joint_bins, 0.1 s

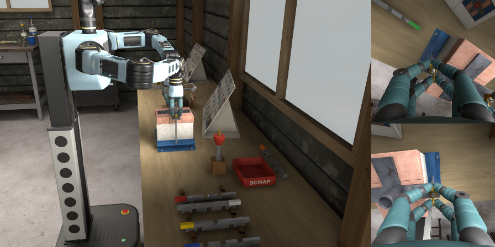R joints 84 51 -91 116 84 -87 159, 422 -168 177, 0 -1 -100, -7 -100 1, 0, tips 19 -8 130, 19 6 131, -19 8 131, -19 -7 130. L joints 93 20 -100 101 90 -80 -158, 420 8 176, 1 -1 -100, 51 -86 1, 0, tips 19 3 130, 19 -11 131, -19 -5 130, -19 10 130. Torso joints 752. Base. Camera 274 -1536 677, 13 92 -37, 99 -14 0

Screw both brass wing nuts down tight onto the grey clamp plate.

128 128 128 128 128 128 128 1 128 128 128 128 128 128 128 128 128 128 128 128 128 128 128 128 128 128 128 0 128 128 128 128 128 128 128 128 128 128 128 128 128 128 128 128
